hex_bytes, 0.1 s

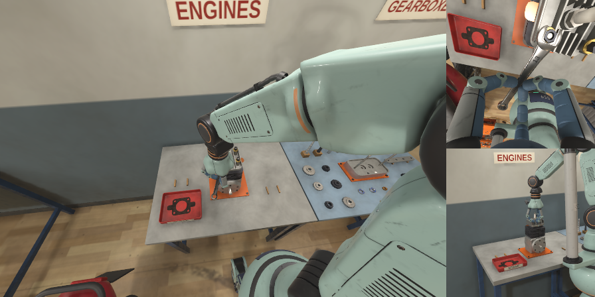R -14 486 266, 0 100 0, 98 0 -18, 8, tips 0 -15 135, 7 8 135, -6 8 136. Base. Head -8 50. Camera 744, 0 77 64, 100 0 0

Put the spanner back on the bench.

7FD80F7FC7FD7FC7E7FFE800800800800800800800800800800800800800800
